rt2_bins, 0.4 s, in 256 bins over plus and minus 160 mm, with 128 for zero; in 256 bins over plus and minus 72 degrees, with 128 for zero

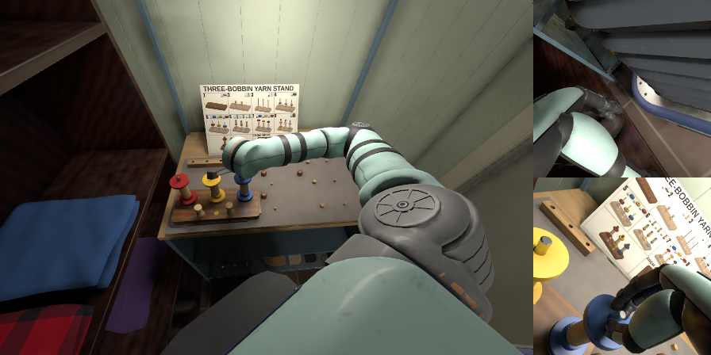R 425 -213 985, 1 0 -100, 87 -50 1, 10, tips 14 31 101, 19 55 104, 5 52 103. L 39 247 466, -25 13 -96, -85 44 28, 81, tips 13 10 103, 18 -89 104, 3 -90 105. Base. Head -36 48. Camera 83 -45 1436, 50 -39 -77, -58 -81 3

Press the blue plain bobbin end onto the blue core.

0 128 128 125 128 128 128 179 127 122 129 128 132 128 128 131 128 128 128 128 128 128 128 0 128 128 128 128 128 128 128 128 128 128 128 128 128 128
